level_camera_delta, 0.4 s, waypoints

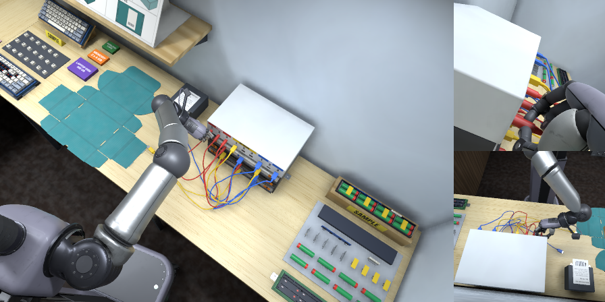R -12 952 547, 45 88 19, 67 -19 -72, 0, tips 13 30 90, 15 47 92, 5 37 53, -9 36 47. Base. Camera 1130, 5 89 45, 100 -5 0

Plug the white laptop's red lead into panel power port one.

R500500498500500500505t499495500i499505500m500500500r500500500 B500500500
